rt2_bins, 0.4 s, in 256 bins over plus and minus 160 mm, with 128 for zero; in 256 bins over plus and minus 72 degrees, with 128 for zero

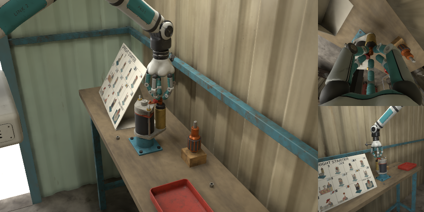R 691 198 215, -1 0 -100, -33 -95 0, 27, tips 0 -21 146, 21 -7 147, 13 17 147, -12 17 147, -20 -7 147. Camera 132 -825 757, 42 78 -45, 88 -47 0

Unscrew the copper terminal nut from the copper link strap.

0 128 128 128 128 128 61 231 128 133 128 123 130 128 126 124 128 131 125 128 132 130 128
